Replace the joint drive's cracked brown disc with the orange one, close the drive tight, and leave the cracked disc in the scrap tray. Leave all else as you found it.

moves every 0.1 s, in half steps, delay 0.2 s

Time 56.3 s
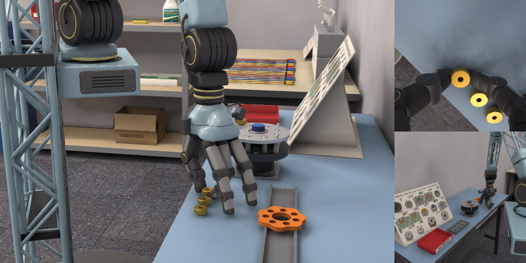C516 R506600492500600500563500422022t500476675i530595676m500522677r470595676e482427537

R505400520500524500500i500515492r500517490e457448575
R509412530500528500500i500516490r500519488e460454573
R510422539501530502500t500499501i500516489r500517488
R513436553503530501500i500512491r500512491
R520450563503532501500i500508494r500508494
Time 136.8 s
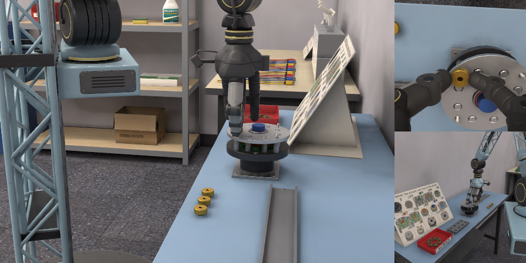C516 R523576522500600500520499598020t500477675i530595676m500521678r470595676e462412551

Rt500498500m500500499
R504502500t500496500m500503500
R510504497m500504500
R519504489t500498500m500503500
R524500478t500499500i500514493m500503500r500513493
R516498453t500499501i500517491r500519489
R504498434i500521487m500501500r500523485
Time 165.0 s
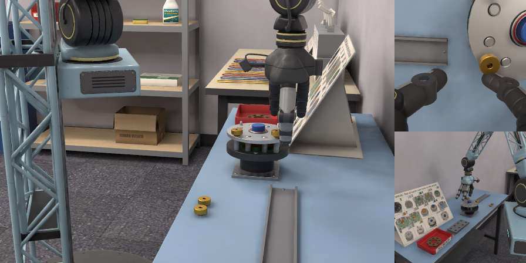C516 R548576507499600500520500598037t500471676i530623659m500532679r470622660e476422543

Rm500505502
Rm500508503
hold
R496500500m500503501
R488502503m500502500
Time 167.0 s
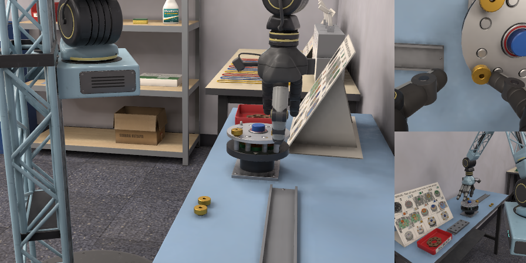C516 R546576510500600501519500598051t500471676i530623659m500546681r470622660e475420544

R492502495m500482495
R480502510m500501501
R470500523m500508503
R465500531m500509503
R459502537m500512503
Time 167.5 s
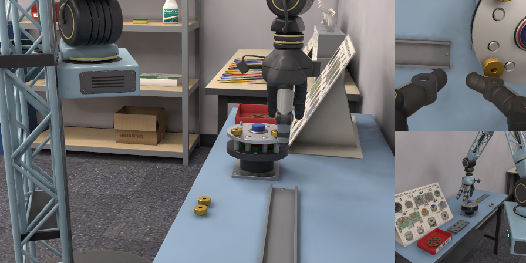C516 R545576507500600500520500598023t500471676i530623659m500517676r470622660e476422542

R462504537m500518505
R473506533m500522506
R493504519m500521506
R509502506m500509502
R522498489m500498500
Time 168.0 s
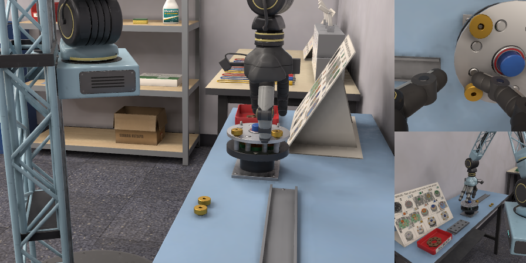C516 R537576515500600500520500598034t500471676i530623659m500529679r470622660e472418547

R528496476m500495499
R531496467m500494499
R539494460m500490498
R538500463m500481496
R528502469m500474495
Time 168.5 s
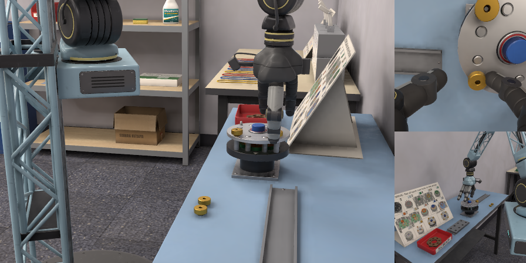C516 R543576511499600501519500598050t500471676i530623659m500544681r470622660e474419545

R507502481m500473494
R492502495m500483495
R480502510m500500501
R470502523m500507503
R465500531m500509503
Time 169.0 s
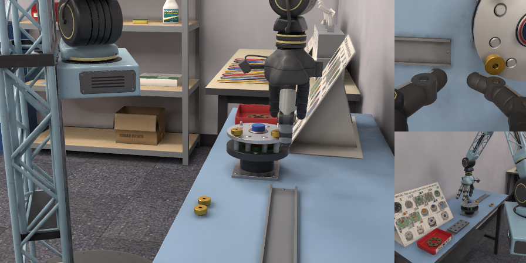C516 R547576507500600500520500598023t500471676i530623659m500517675r470622660e477422542

R459502537m500512503
R464504536m500517505
R472504531m500521506
R491502520m500521506
R509502506
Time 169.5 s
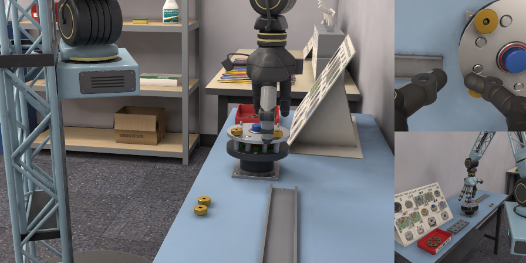C516 R538576513500600500520500598023t500471676i530623659m500518675r470622660e472418546

R522500489m500498500
R529498475m500494499
R531496467m500493498
R540496462m500490498
R537498461m500481496
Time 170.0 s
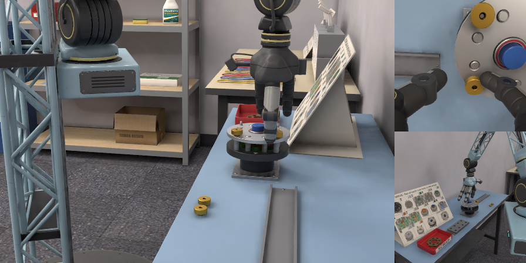C516 R541576513499600500519500598044t500471676i530623659m500539681r470622660e474419546

R527502463m500473495
R509502473m500472494
R502502487
Rm500501501
Rm500508503
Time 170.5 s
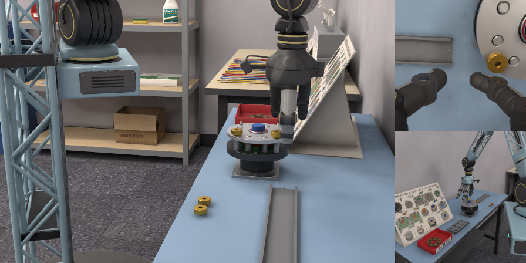C516 R548576505500600500520500598025t500471676i530623659m500519676r470622660e477423541

hold
Rm500505501
R490500504
R478502506
R471502513
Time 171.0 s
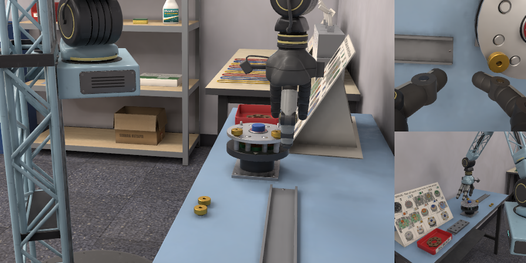C516 R548576505500600500520500598031t500471676i530623659m500526678r470622660e477423541

R468500517
R465502524
R464502529m500508503
R470504539m500511503
R482504544m500513504
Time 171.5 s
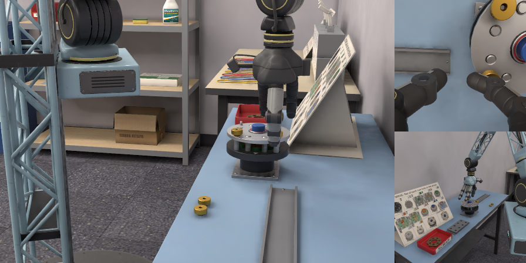C516 R541576508500600500520500598023t500471676i530623659m500518676r470622660e474420544

R503502531m500514503
R521500511m500503501
R530500491m500498499
R531498486m500496499
R531496479m500496499
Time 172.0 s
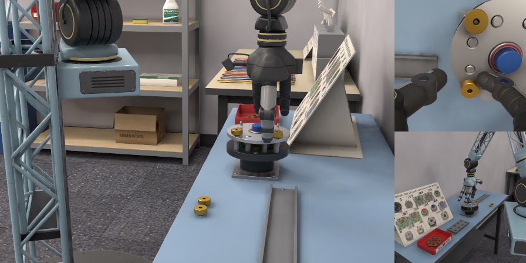C516 R540576515500600500520500598036t500471676i530623659m500531679r470622660e473418547

R538498470m500492499
R532500457m500487498
R519502454m500484497
R513502483m500483496
R515502524m500492498
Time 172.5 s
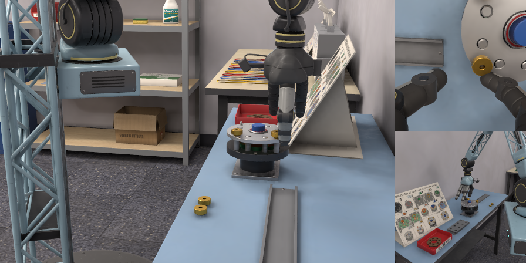C516 R548576509500600500520500598039t500471676i530623659m500534680r470622660e477421544

R508500551m500501500
R491498550499504498500m500505501
R474500537500522500500
R465500526500544500500
R473502514500564500500
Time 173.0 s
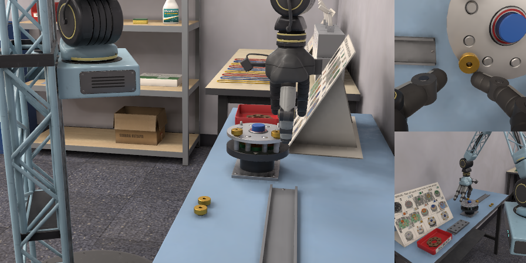C516 R548577515500600500522500598030t500471676i530623659m500525677r470622660e478421546

R489502505500572500500
R500502500500550500500
Rm500501501
Rm500502501
hold
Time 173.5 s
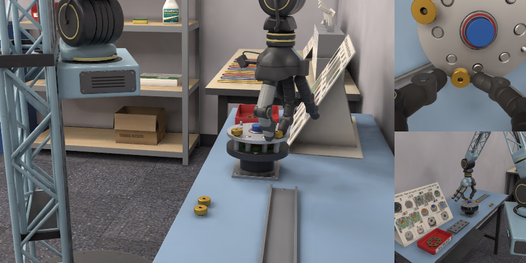C516 R544577518500600500564500577031t500471676i530623659m500525677r470622660e479418553

hold
Rt500504500i500502498m500498501r500503497
Rt500505500m500494501
Rt500505500m500496500
Rt500505500m500495500
Rt500505500m500495500
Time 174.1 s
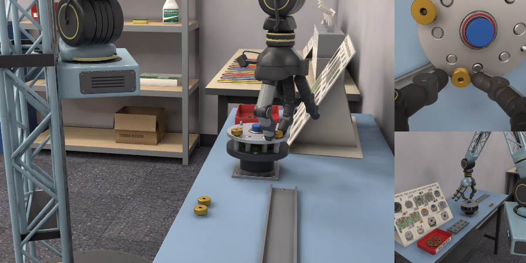C516 R544577518500600500564500577027t500474676i530623659m500524678r470621660e479418553

Rt500501500m500499500
Rt500506498i500501499m500489496r500502498
Rt500513495i500497502m500480491r500498501
Rt500517493i500493506m500473488r500495504
Ri500492506r500493505
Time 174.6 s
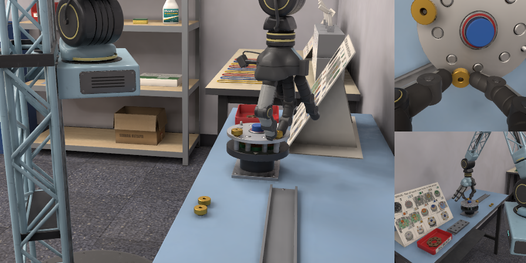C516 R544577518500600500563500577019t500478676i530622660m500520678r470620661e479418553

Rt500517493i500494504m500473488r500495504
R500500500500502500500i500495503r500497502
R500500500500504500500i500493504
Ri500492505r500500499
Ri500492505r500501499
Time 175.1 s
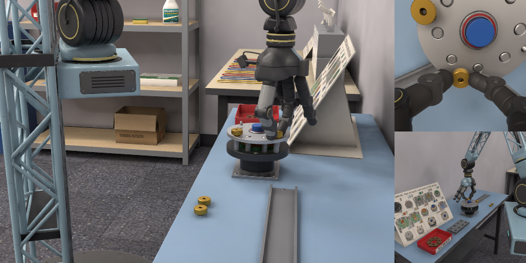C516 R544577518500600499564500577017t500479675i530610669m500520677r470608670e479418553

R500500500502502499500i500493504
R500500500500500500500
hold
Ri500498501
hold
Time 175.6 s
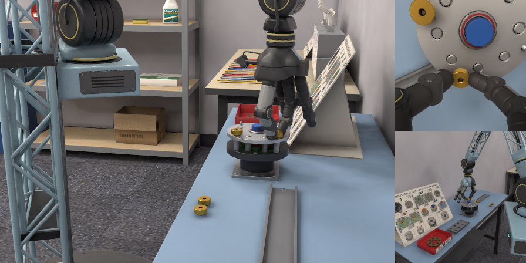C516 R544577518500600500564500577017t500479675i530600674m500520677r470603673e479418553

hold
R500500500500516500500
R500500500502530499500
R500500500502540499500
R500500500500540500500
R500500500500540500500
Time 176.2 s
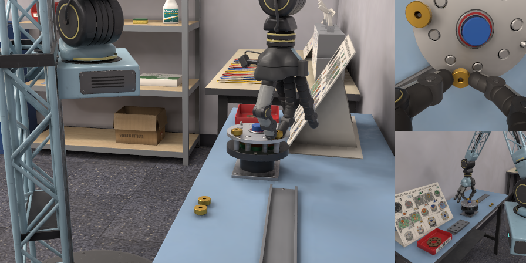C516 R544577518500600500571500570017t500479675i530599675m500520677r470603673e480418553

R500500500500540500500
R500500500500540500500
R500500500500538500500
R500500500500526500500
hold
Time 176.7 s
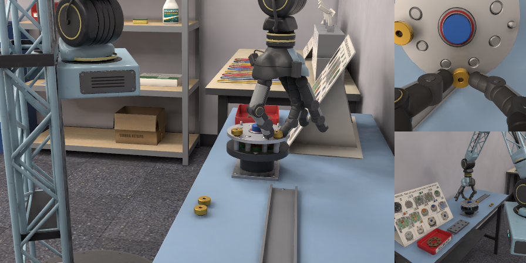C516 R544577518500600500591500542017t500479675i530599675m500520677r470603673e482418557

hold
Rt500513495i500499500m500479492r500504498
R498498501t500504499m500493498r500501499
Rt500499500i500501500m500501500r500499500
Ri500501500r500499501
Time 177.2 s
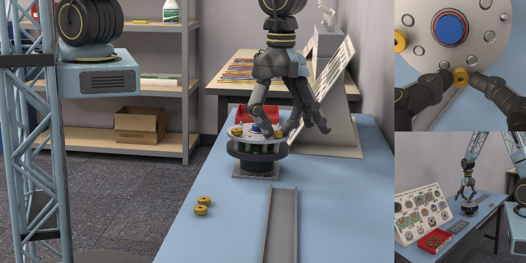C516 R544577518500600500595500533018t500479675i530598675m500520678r470603673e483418558

Rt500499500r500496502
R502496499t500499500m500500499r500497502
R499472498t500497500i500503498m500502500r500501500
R493446493t500493500i500511494m500505500r500510494
R470444474i500515491r500512492
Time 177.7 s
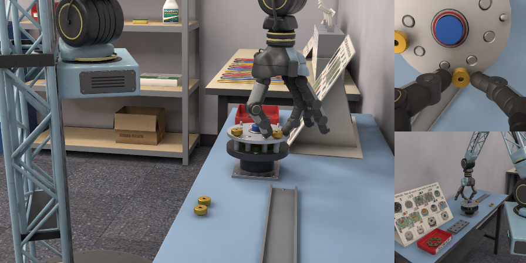C516 R544576518500600500595500532023t500477676i530599675m500523678r470601674e482418558

R442462451i500518487r500515489
R417484426t500498500i500513490r500510493
R404494416i500510492
R404500416i500506495r500505495
R413506422i500503497r500507493
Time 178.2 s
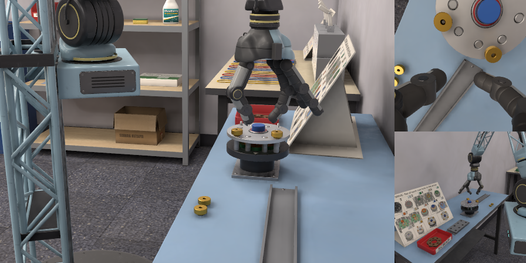C516 R532566507500600500595500532034t500471676i530620661m500527678r470617664e472413559

R423514432i500502498r500507494
R434524442
R445538452
R453550458
R463564466
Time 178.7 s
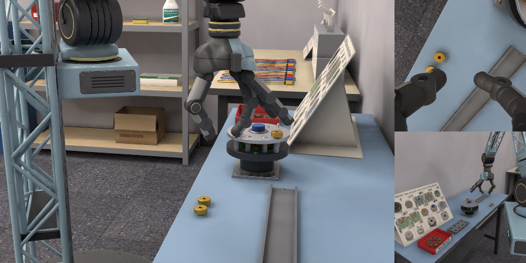C516 R512570489500600501595500532034t500471676i530624657m500528678r470625657e465414551

R473574474
R482582485
R489580493
R495552496
R499522498
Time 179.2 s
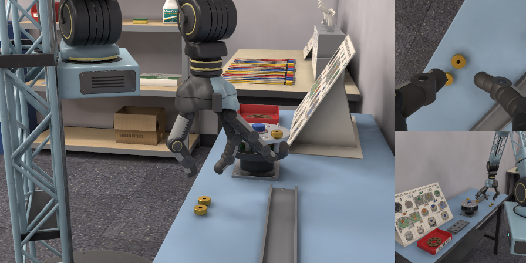C516 R504587482500600501595500532034t500470676i530624657m500528678r470625657e468421538

R500500500
hold
hold
R500522500
R500540500
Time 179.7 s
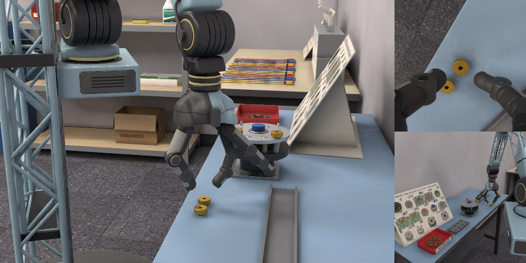C516 R504592482500600500595500532034t500470676i530624657m500528678r470625657e471424533

R500548500
R500534500
R501518502
hold
R500500500
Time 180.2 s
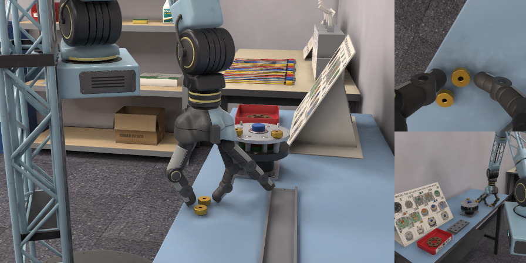C516 R504600482500600500595500532034t500470676i530624657m500528678r470625657e474429529

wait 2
Rt500503500m500497500
Rt500506500m500493500
Rt500510500m500490500
Rt500502500m500497499r500499501
Rt500506498i500495504m500491497r500496503
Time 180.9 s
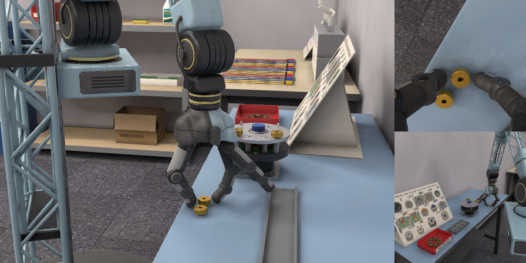C516 R504601482500600500595500532029t500472676i530624657m500525678r470625657e474429528

Rt500509497i500493506m500487495r500493506
Ri500493506m500486495r500493506
Rt500509497i500492506m500488496r500492506
R500482500i500492506r500492506
R500454500i500492506r500492506
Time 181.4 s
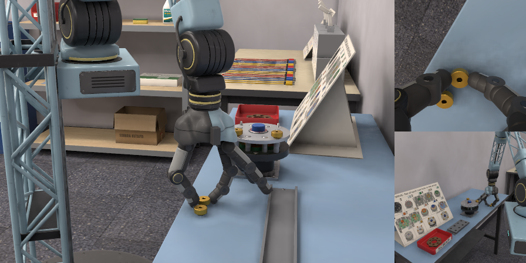C516 R504601482500600500595500532018t500477675i530619662m500519677r470619662e474429528

R500418500i500492505r500492505
R500388500i500492505m500487496r500492505
R502384503500498500500i500493504
R503400510500494500500i500493504r500494504
R512430530500486500500
